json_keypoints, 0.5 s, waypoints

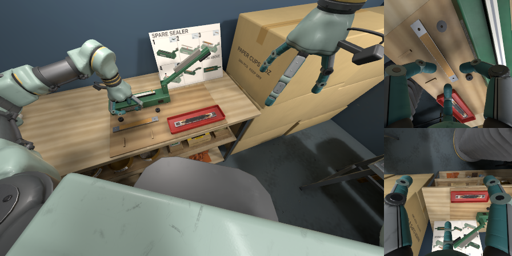R 422 -160 330, 0 0 -100, 0 100 0, 142, tips 0 -82 147, 71 41 147, -71 41 147. L 434 378 103, 4 1 -100, 85 52 4, 49, tips 0 32 133, 28 -16 134, -28 -16 133. Base. Camera 95 16 543, 55 12 -83, 21 -98 0
{"right": {"points": [422.5, -159.5, 449.6, 422.3, -240.6, 329.6, 422.3, -78.5, 329.5], "thumb": [0.0, -81.8, 146.7], "index": [70.7, 40.8, 146.7], "middle": [-70.7, 40.8, 146.7]}, "left": {"points": [428.8, 376.9, 223.1, 463.4, 395.8, 104.7, 404.7, 360.0, 101.8], "thumb": [0.0, 32.4, 133.2], "index": [27.9, -16.2, 133.5], "middle": [-28.0, -16.5, 133.1]}, "base": [0.0, 0.0, 0.000]}

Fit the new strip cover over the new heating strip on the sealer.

{"right": {"points": [423.5, -159.4, 449.0, 423.4, -240.5, 329.1, 423.4, -78.4, 329.0]}, "left": {"points": [404.4, 366.0, 179.9, 433.7, 383.8, 59.8, 374.5, 347.9, 60.0], "index": [27.5, -16.0, 133.6], "middle": [-27.9, -16.3, 133.0]}}
